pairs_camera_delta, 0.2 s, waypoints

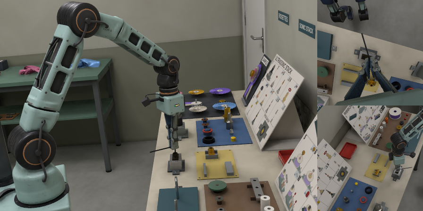R 52 132 1392, 9 95 31, -45 -24 86, 3. Base. Camera 646, -10 -94 -31

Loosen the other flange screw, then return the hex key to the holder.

position x=+2 y=+1 z=-1 rotation rx=-2.8 ry=-26.8 rz=-9.0 grip=-3
